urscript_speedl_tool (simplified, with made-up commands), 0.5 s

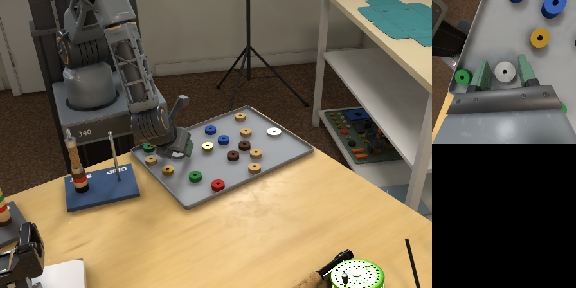R -129 701 1066, 24 76 60, 93 0 -37, 51. Base. Camera 729, -2 55 84, 100 4 0

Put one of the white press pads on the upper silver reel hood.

speedl(in_tool([0.000, 0.000, 0.000, 0.00, 0.00, 0.00]), a=5)
rq_move(154)
set_base([0.000, 0.000, 0.000])
